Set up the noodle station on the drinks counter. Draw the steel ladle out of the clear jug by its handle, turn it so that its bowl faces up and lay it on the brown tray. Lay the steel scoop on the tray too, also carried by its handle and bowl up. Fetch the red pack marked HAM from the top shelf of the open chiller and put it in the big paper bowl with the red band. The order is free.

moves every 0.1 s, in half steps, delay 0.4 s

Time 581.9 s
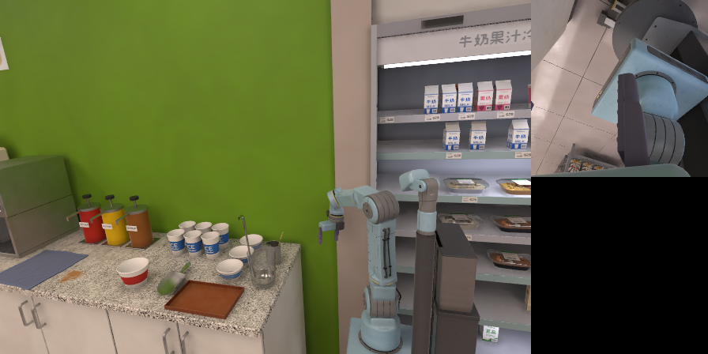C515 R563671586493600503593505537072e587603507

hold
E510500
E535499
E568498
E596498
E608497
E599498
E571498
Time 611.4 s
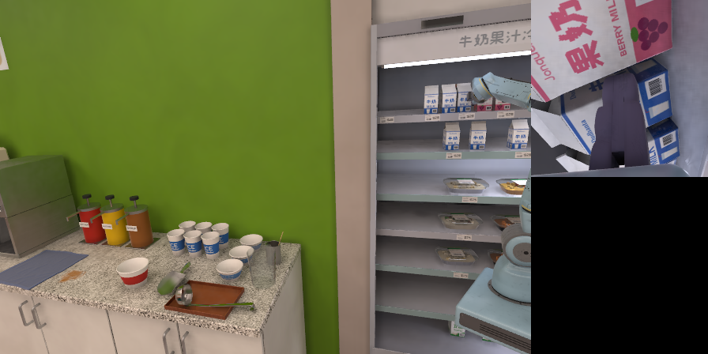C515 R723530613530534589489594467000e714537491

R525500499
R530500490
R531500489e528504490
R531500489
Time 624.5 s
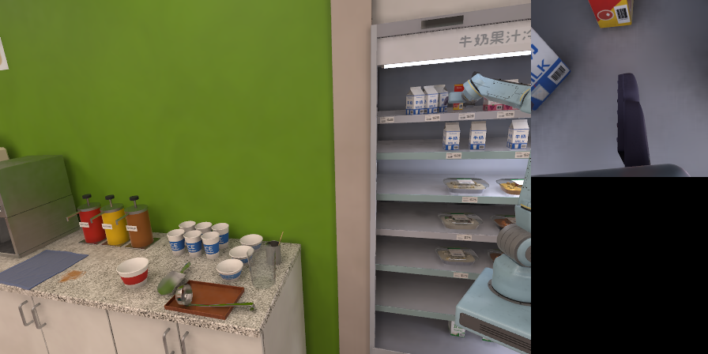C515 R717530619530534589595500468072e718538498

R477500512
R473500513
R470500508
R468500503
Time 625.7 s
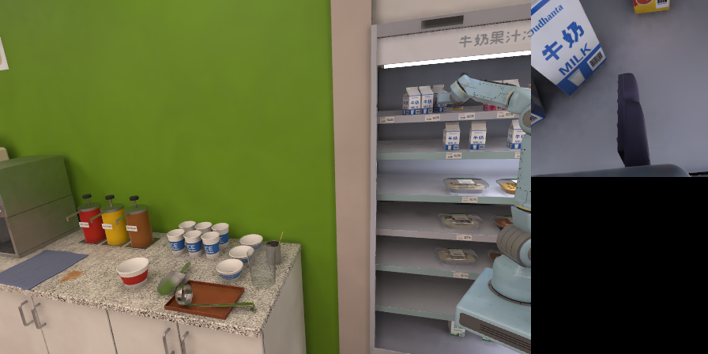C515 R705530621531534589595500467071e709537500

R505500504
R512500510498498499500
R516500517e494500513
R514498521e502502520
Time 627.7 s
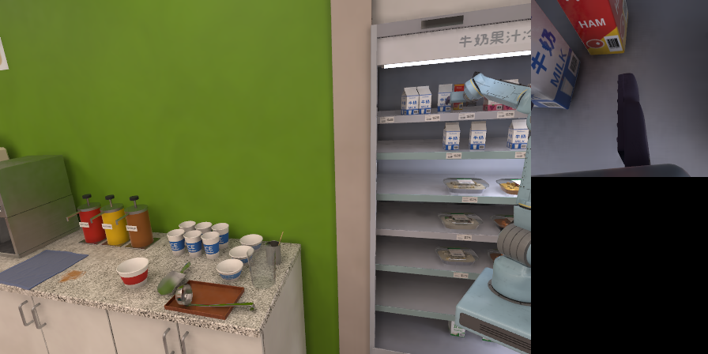C515 R724530628530535589595500468072e721540506

R457500512
R469500513
R481502509
hold
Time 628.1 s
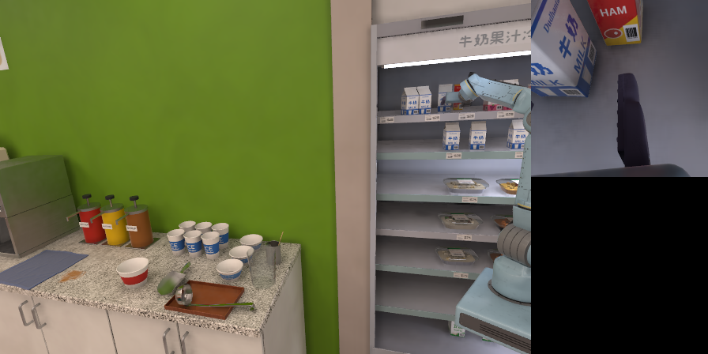C515 R715530628530535589595500468072e717539506

hold
hold
hold
R502500507500506500500
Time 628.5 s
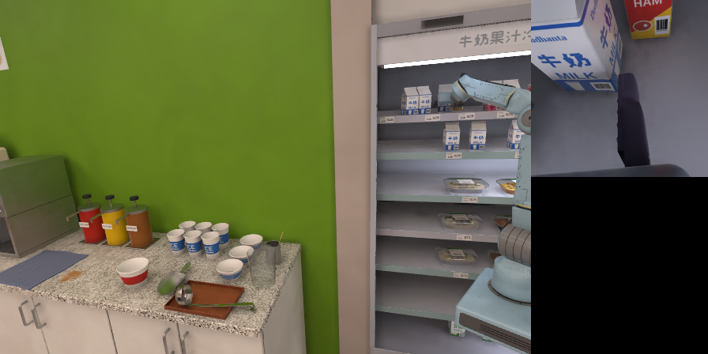C515 R711530629530534589595500468072e715539509

R504500514500510500500
R507502523500512500500
R512500529500512500500
R513500533
R513502533
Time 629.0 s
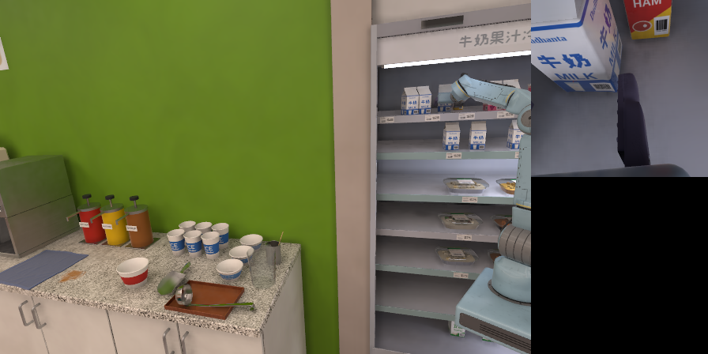C515 R712530630532534588594500466072e715540512

R513502531
R511500526500500500493
R502500520
R497500510500500500482
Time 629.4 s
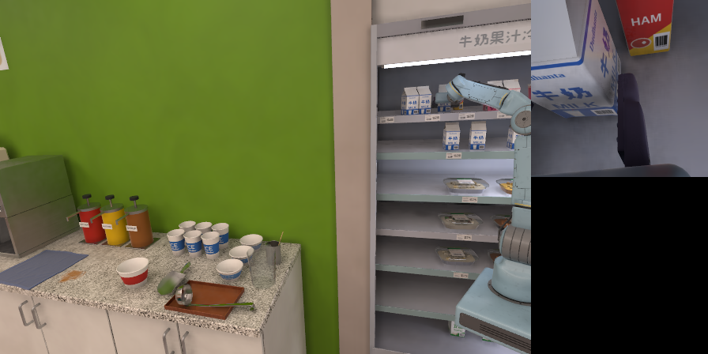C515 R714530637538534586592500460072e718543521

R495498503
R494500500
R494500498
R494500492500498500500
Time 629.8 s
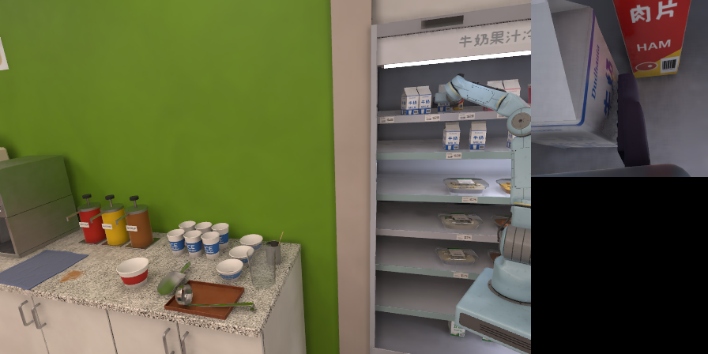C515 R716530642538535586592500460060e719545526

R490498478500496500500
R486498464500494500500
R484498457502492501500
R484496457502492501500
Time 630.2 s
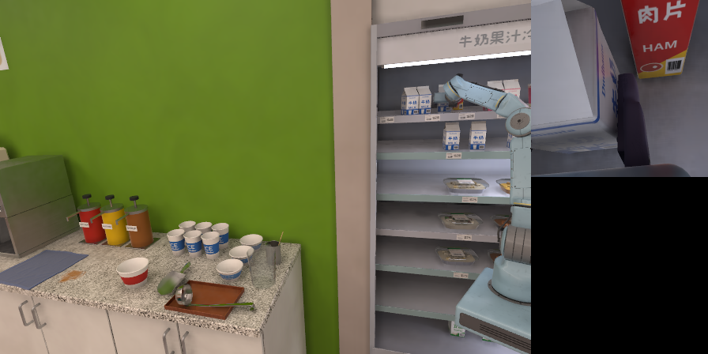C515 R715530641538534586592500460057e718544525

R479496458499494502500
R474496461500494500500e469484451
R469498472e466488462
R467500479
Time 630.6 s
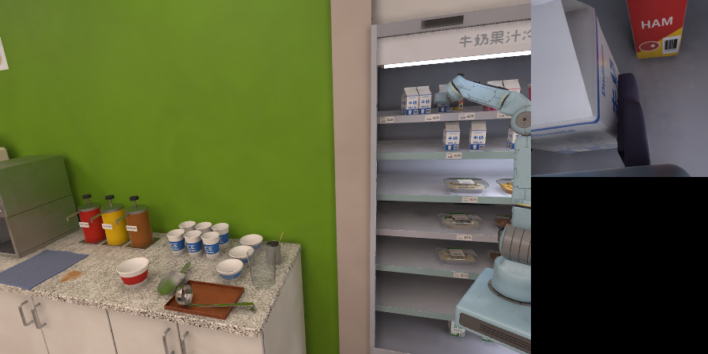C515 R712530634533534588594500465057e717541515

R471500491499500502500
R480498496
hold
hold
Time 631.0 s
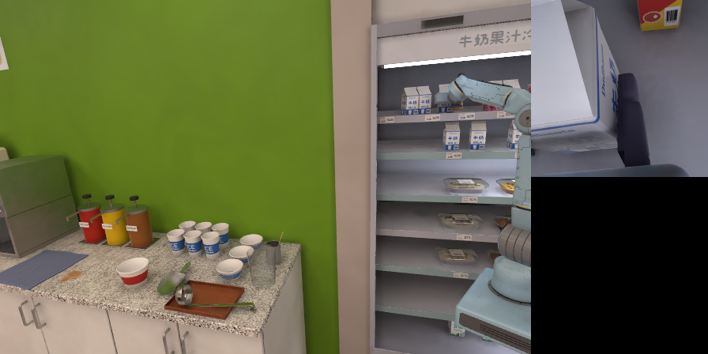C515 R706530627530534589595499468057e710538506

hold
R498500499502498501510
R499500497502498501507
R502498494
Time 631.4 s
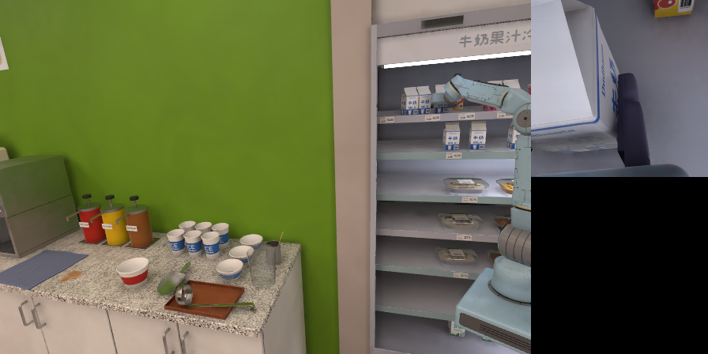C515 R703530626531535589595500468057e709538506

R500498494
R500496487e471494479
R495496482501500498500e444494470
R491496482e418496468
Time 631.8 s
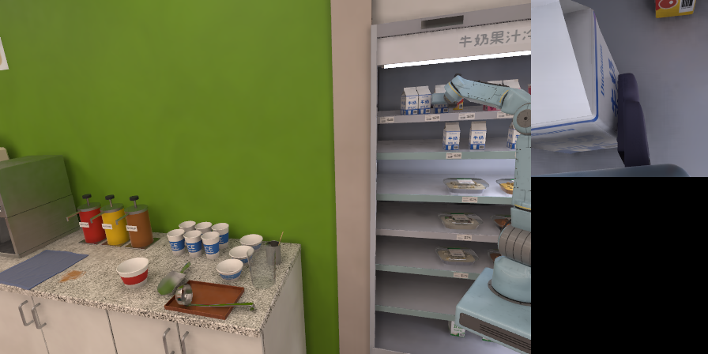C515 R703530625530534589595500468063e709538505

R488490477504500499500e406500465
R487478467508498500500e414502459
R485468454512496502500
R486464452515496505500
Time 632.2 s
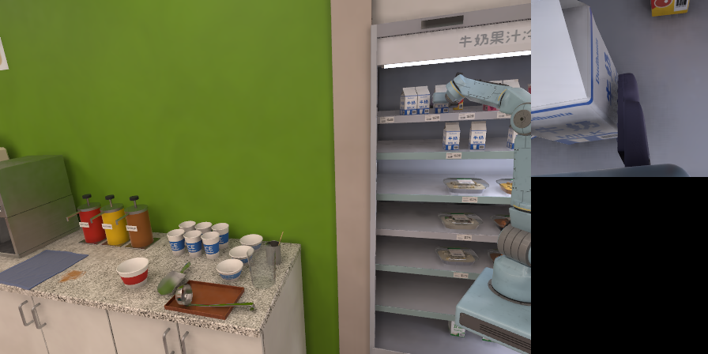C515 R702529622530534589595499468064e698537500

R501468463515496511500
R526466470518496516500
R547466477518498516500
R566470491519502514500
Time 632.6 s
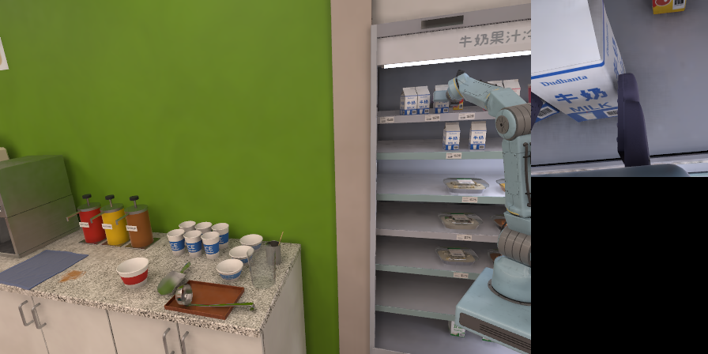C515 R699524615528528592595502470064e683537490

R575478507515506511500
R580482520512510508500
R574484533506510506500
R562488550503508505500
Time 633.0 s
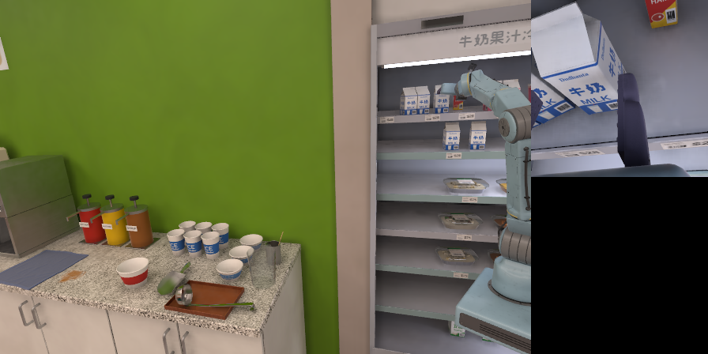C515 R706517609524518596595516474064e684537485

R547492558503506503500
R532496554502504501500
R523498549501504498500
R518502550501504496500
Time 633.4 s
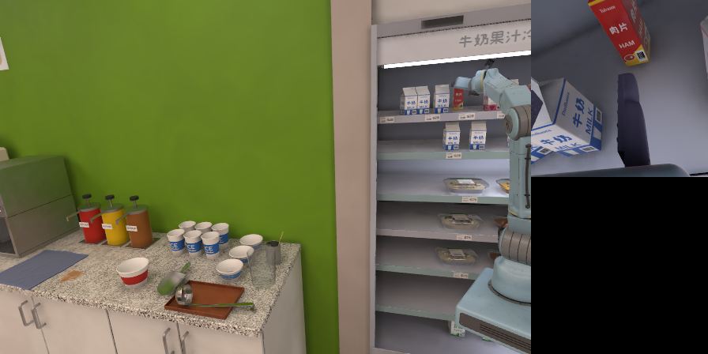C515 R723513616529513595592525469064e693536494

R519504554502504494500
R514504548500502494500e552514549
R510504535500502494500e536512538
R509502519
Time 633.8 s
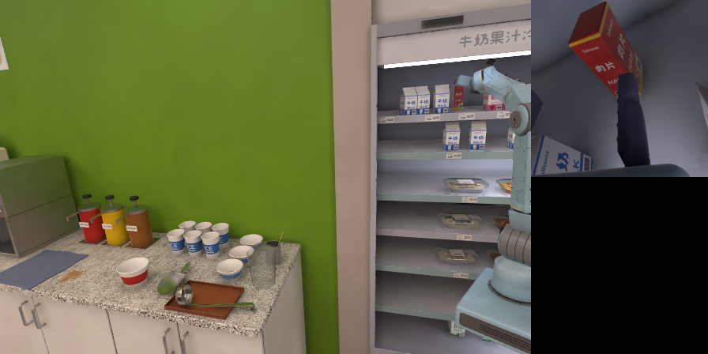C515 R729512628532512594591524466064e707537505

R500500508
hold
hold
hold
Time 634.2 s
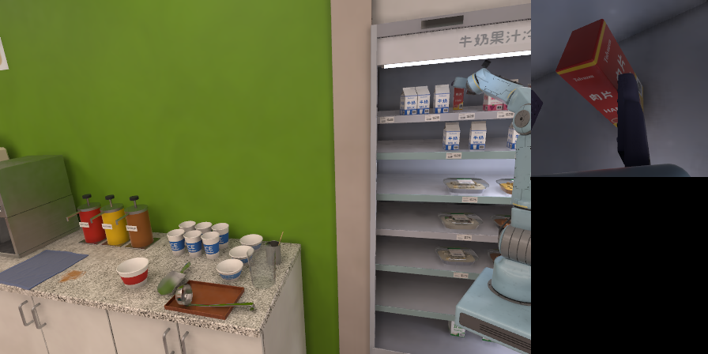C515 R731513636534510594591521465064e715540513

R504500508496502499500
R507502517493502496500
R509508532488500492500
R511508539485500487500
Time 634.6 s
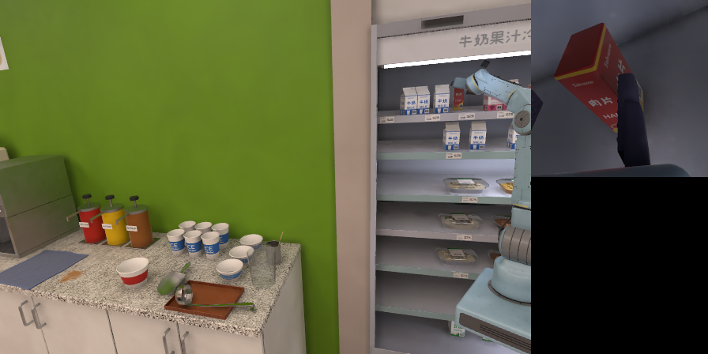C515 R731513636534510594591521465064e715540513

R508510542484500485500
R506512542482500484496
R501510536485498489500
R501508530490498493488e507526552
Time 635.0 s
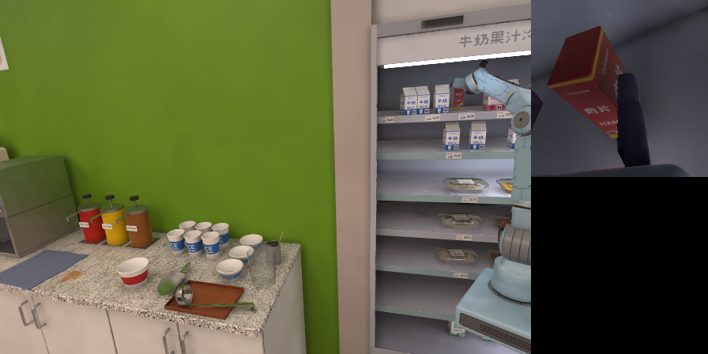C515 R733513640535515592592515463064e719543522

R499504518495500496500e506518533
R500502508e502508515
R497500503
hold
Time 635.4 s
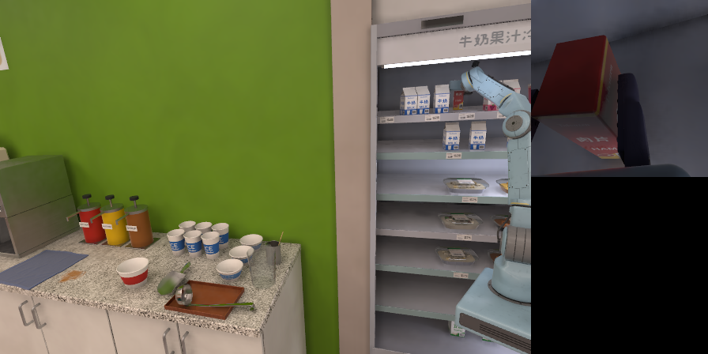C515 R734516649536522591593501463058e720549535

hold
R500500500500500500488
hold
R498500499
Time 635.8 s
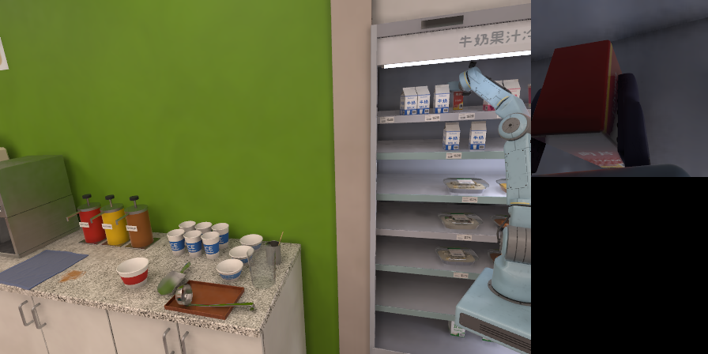C515 R734516651537523590593500462048e720550538

hold
hold
R500500500500500500496
hold
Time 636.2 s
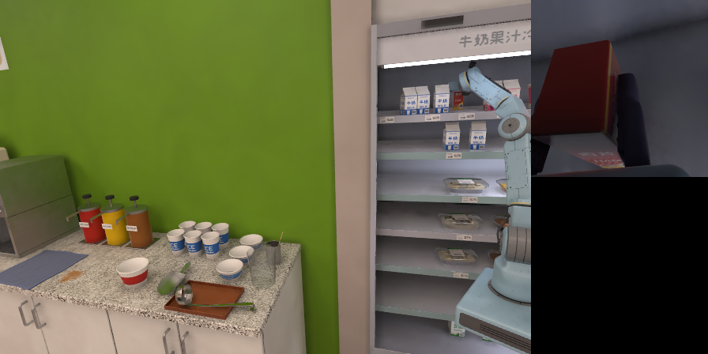C515 R734516651537523590593500462040e720550537

hold
R499494496501498503500
R499488491506498506500
R501482475513502512500
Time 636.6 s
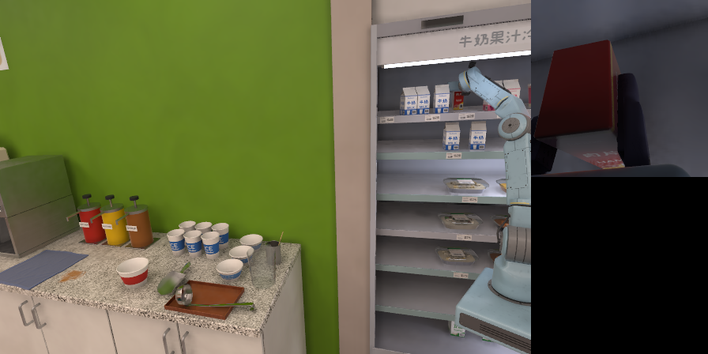C515 R733516651537522590593499462039e720550537

R503484463517504518500
R503488451518504522500
R499494448518504524500
R492496445516506522500
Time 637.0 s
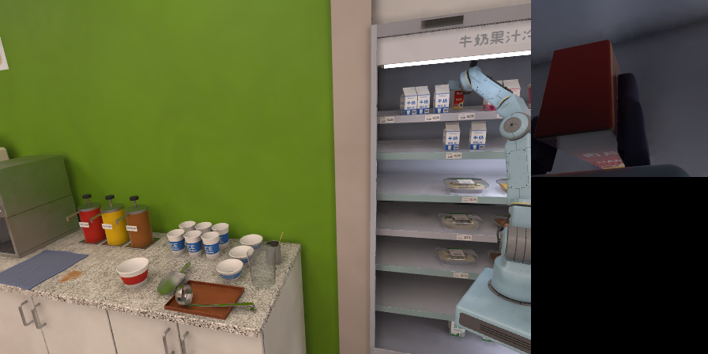C515 R734514647536519591592508462039e721549534

R487498441511508518500
R482498436510508516500
R481500433509508513500
R482502438507506511500
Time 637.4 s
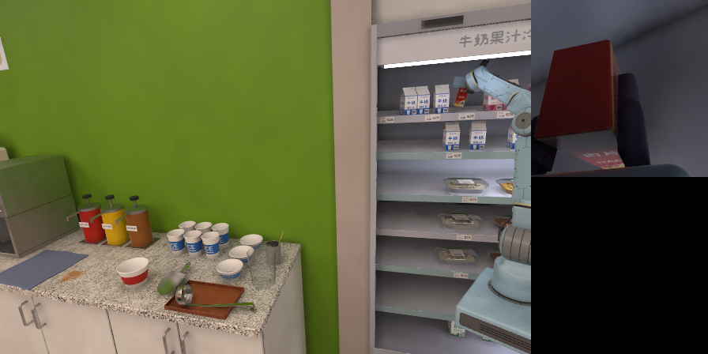C515 R733513636536513592588528461039e719542518

R481504446505506510500
R486502456504506508500e415496463
R490502465505504506500
R494500477
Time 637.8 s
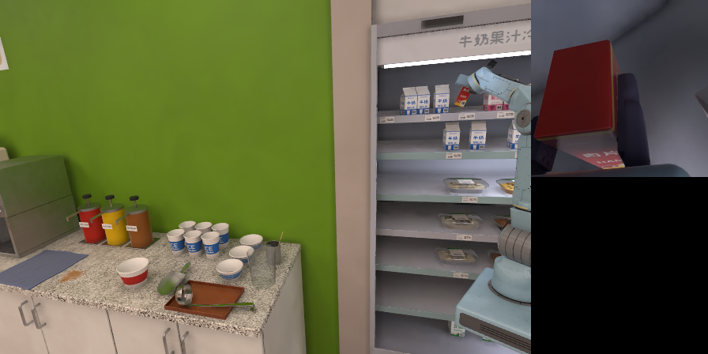C515 R729513624540512591583537459039e705537502

hold
hold
hold
R498498487503504503500
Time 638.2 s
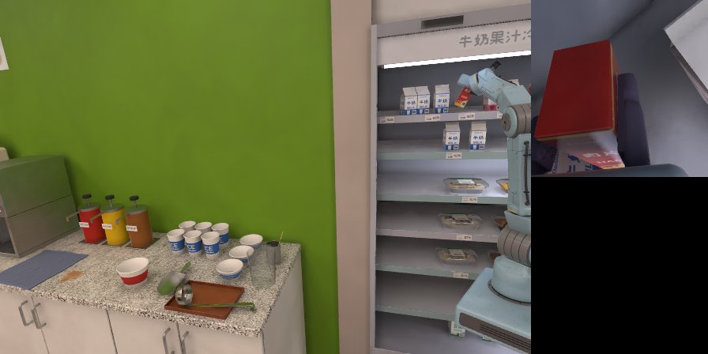C515 R727513616542511590580542458039e691537495

R494500473506510508500
R485502454507512513500
R481502440508510515500
R476502430509510513500
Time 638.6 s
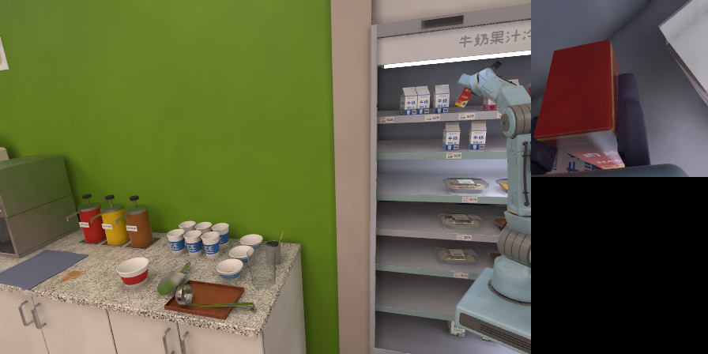C515 R727514615543511590579543457039e689537495

R468502427505510510500
R452502437504510508500
R438502451504506508500
R421500478504502508500
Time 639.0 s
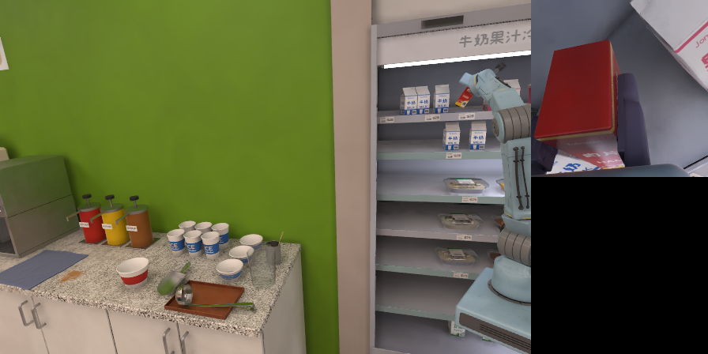C515 R722514601549510586571554454039e676539486

R412498500503498505500
R405498517500494500500
R401498524499490497500
R401498528501488498500
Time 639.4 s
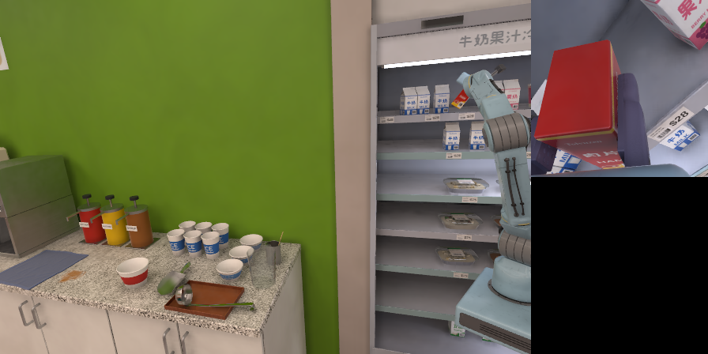C515 R710514593552510585566558453039e663543478

R400500532503486497500
R400500534504484495500
R399502536504482495500
R404502541506480494500
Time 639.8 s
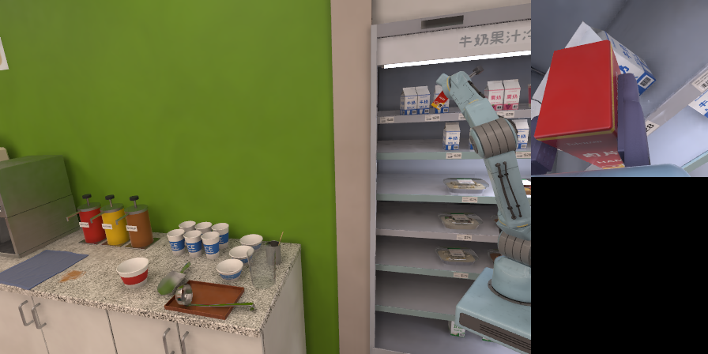C515 R689514597547510588569558457039e656546480

R407502545507480492500
R415500551505480489500
R428494557507482485500
R446486565506482479500
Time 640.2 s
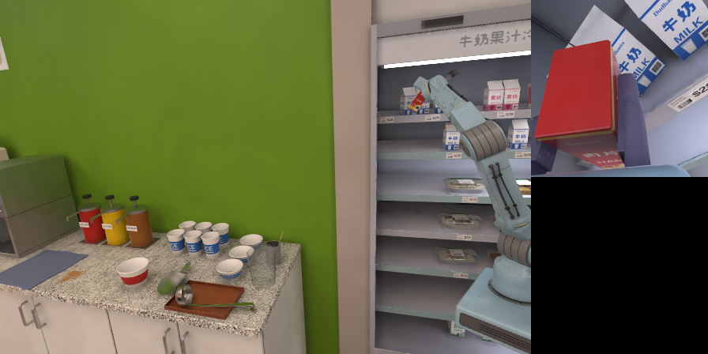C515 R665515607534504594578555470039e652548485

R460480569506482473500
R480474565504488468500
R491474556501492463500
R496480541497496461500
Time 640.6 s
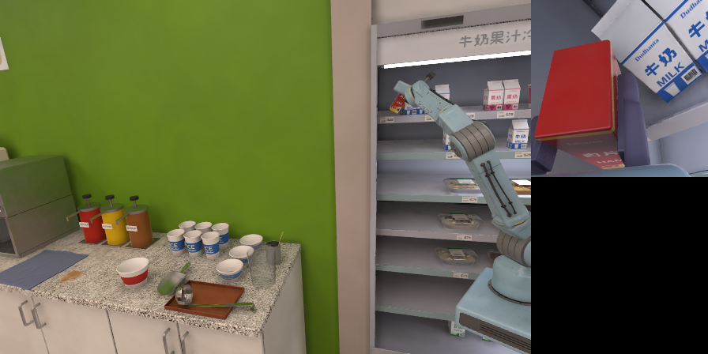C515 R651514618523498597586547481039e650549495

R498488527494498465500
R499496516491498468500
R501500511492500472500
R501500504496500484500
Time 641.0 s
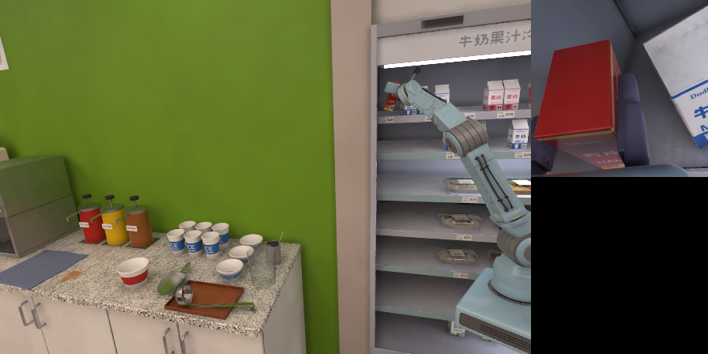C515 R648510630515493599596523487039e655548507

hold
R500500500
hold
R499500502498500499500
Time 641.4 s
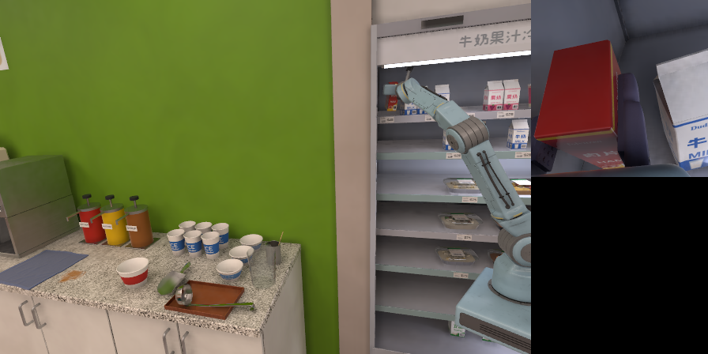C515 R647509633514495599599504486039e658547511

R501504504497502489500
R505506510494506477500
R505506512492508472500
R507506513490510472500
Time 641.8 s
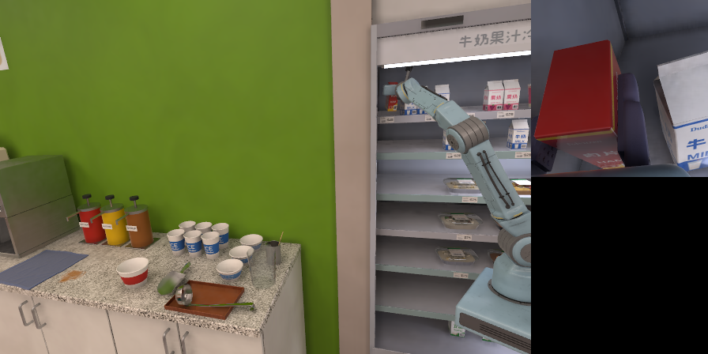C515 R647510633513496599599503487039e658547511

R515504507493514481500
R523502501497516491500
R531500495499518497500e482512505
R540498491501520498500
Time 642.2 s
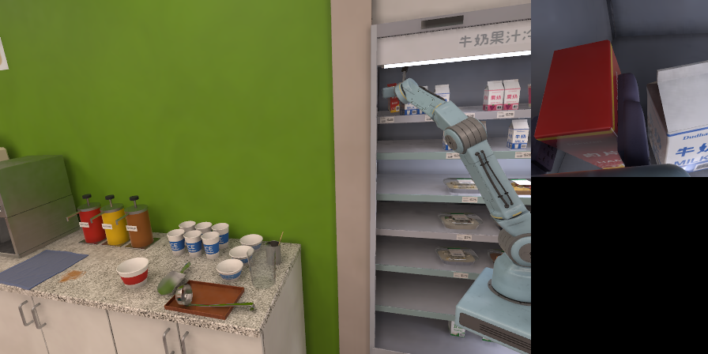C515 R649511635520499598596482480039e658548514

R542498492501516498500
R543498490501514498500
R547498489500510500500
R545498489
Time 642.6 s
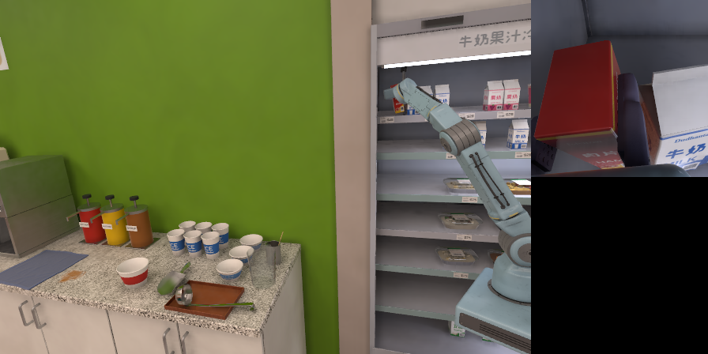C515 R655511635532499595593480468039e654550516

R545498491
R545498491499502497500
R542498492
R538498493
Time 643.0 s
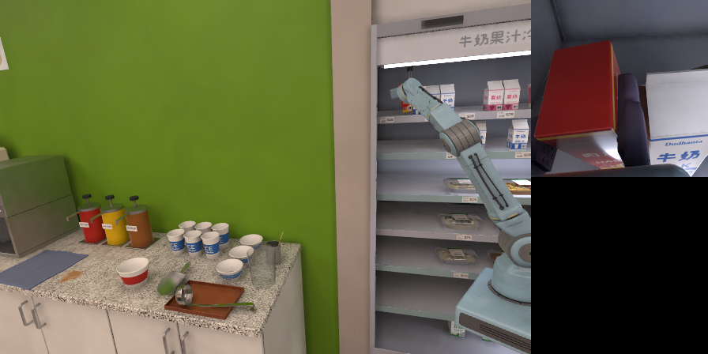C515 R664511633537499593591480464039e656549513

R531498493
R523500494
R511500497
hold
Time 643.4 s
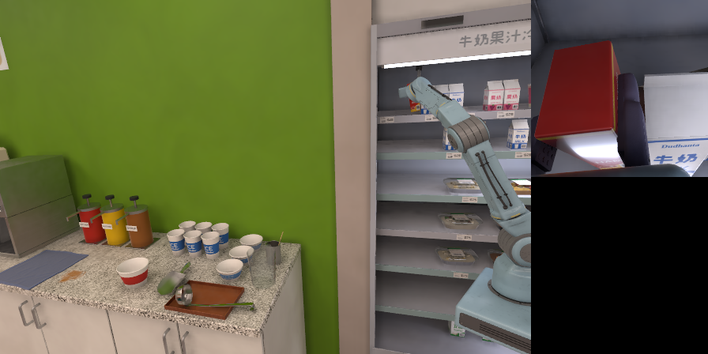C515 R673511631537499593591480463039e660546510

hold
R497498501503498505500
R491498501505496510500
R484500505511492520500
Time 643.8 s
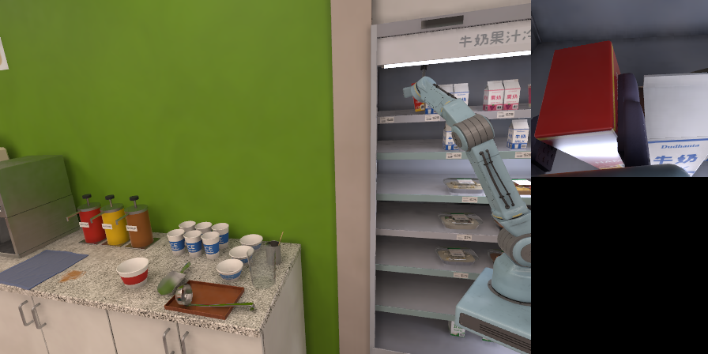C515 R675511631537499593591480463039e661545509

R479500508516486528500
R485498508518484531500
R488496505518484531500
R489498501516484530500
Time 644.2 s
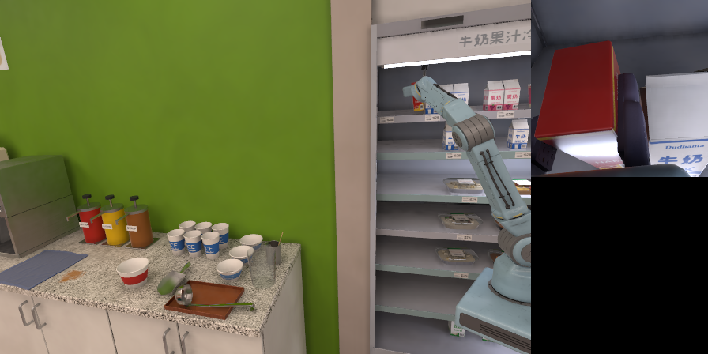C515 R673511631534498594593489466039e661545509

R486498498516484530500
R487498488515484532500
R484500478513484531500
R482502463510488530500
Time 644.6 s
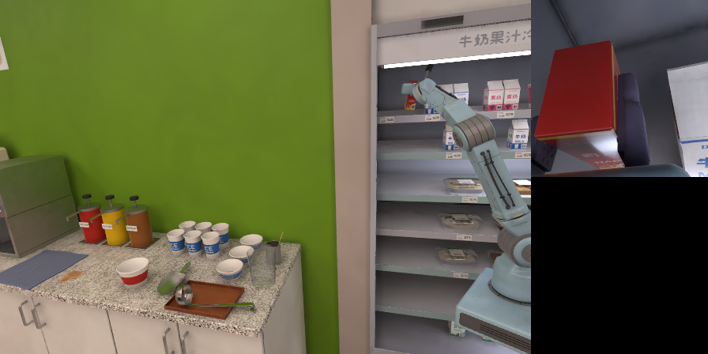C515 R670510632524493597596514477039e661545507

R481504452506492527500
R477508445502494520500
R476514442500498515500
R475522440495502509500
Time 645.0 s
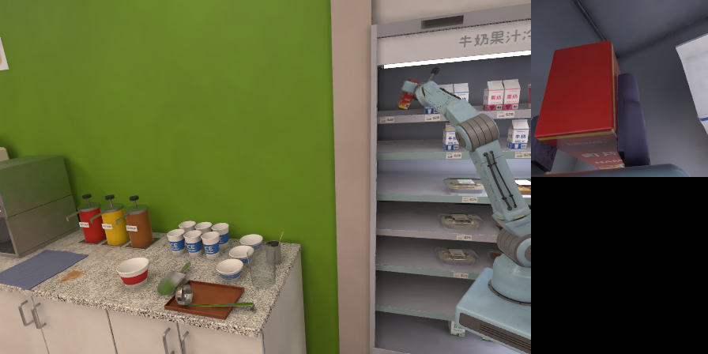C515 R666510626515488598591541491039e660544501

R467528437492502504500e471516437
R463536436489504501500
R461544436486506498500
R456554438483506493500
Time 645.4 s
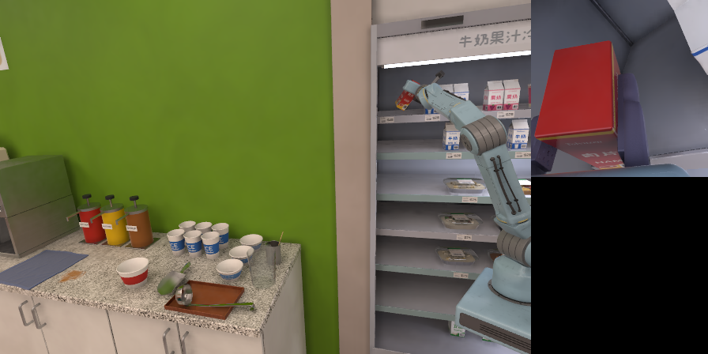C515 R662513615515490598587549492039e657545488

R454564440481504488500
R451574443478504485500
R448580444476504482500
R446586450475500480500
